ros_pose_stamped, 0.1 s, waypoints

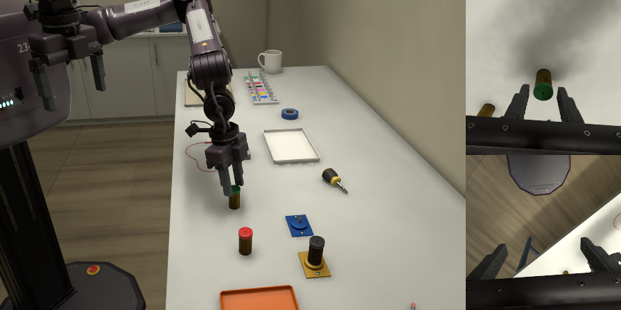R 307 11 323, 0 0 -100, 0 100 0, 110. L 537 220 62, 18 0 -98, 1 100 0, 41. Camera 932 -433 600, -45 74 -51, 86 52 0
right_pose: {position: {x: 0.3072, y: 0.0108, z: 0.3229}, orientation: {x: 0.000, y: -1.000, z: 0.001, w: 0.001}}
right_gripper: {position: 0.1100}
left_pose: {position: {x: 0.5371, y: 0.2199, z: 0.0615}, orientation: {x: 0.003, y: 0.996, z: -0.001, w: 0.089}}
left_gripper: {position: 0.0414}

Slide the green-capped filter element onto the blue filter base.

right_pose: {position: {x: 0.3075, y: 0.0110, z: 0.3228}, orientation: {x: 0.000, y: -1.000, z: 0.001, w: 0.000}}
left_pose: {position: {x: 0.5373, y: 0.2196, z: 0.0618}, orientation: {x: 0.003, y: 0.996, z: -0.002, w: 0.089}}
left_gripper: {position: 0.0014}
